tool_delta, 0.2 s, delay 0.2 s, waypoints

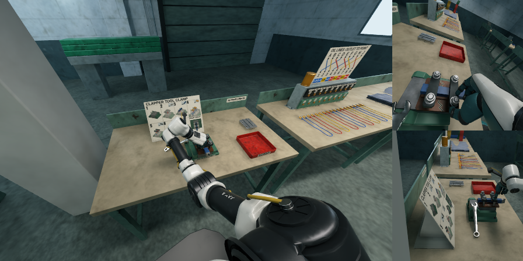R 20 579 556, 1 97 24, 100 0 -4, 18, tips 15 24 124, 15 70 125, 6 44 74, -10 40 67, -22 39 60. Base. Camera 1568, 0 65 76, 100 0 0

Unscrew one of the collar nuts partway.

R500500501500500500491t500506500i500492500m500500500r500500500l500500499
